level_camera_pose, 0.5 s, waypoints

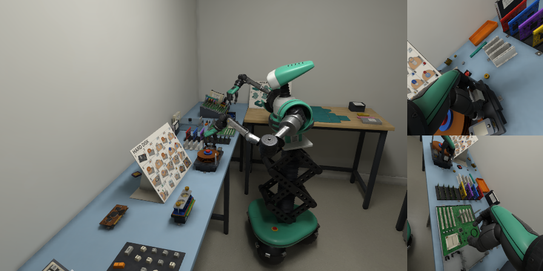R 225 536 2056, 0 100 0, -85 0 -52, 15, tips 15 26 124, 16 68 125, 6 44 75, -10 40 66, -21 39 60. L 26 677 1532, 2 100 0, 97 -1 -24, 13, tips 15 -26 125, 15 -65 126, 6 -45 65, -10 -42 57, -22 -42 52. Base. Camera 762, -1 37 93, 100 2 0
R556634764500600500415500448015t500500500i500500500m500500500r500500500l500500500 L507669633502600500597499476013t500500500i500500500m500500500r500500500l500500500 B500500500

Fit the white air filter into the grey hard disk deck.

R556634764500600500415500448014 L506671633502600500597499476000t501492498i501508498
